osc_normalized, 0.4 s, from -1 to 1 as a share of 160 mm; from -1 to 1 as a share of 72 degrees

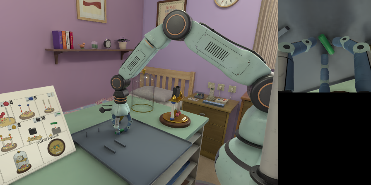R 535 172 874, 1 0 -100, 53 -85 0, 38, tips 0 -27 147, 23 13 147, -23 14 146. Base. Camera -68 681 1298, 66 -70 -27, -72 -69 3

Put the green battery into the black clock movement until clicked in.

[0.005, -0.001, -0.010, 0.000, 0.000, 0.000, 0.65, 0.000, 0.056, -0.002, -0.052, -0.029, -0.001, 0.049, -0.029, -0.001, 0.000, 0.000, 0.000]
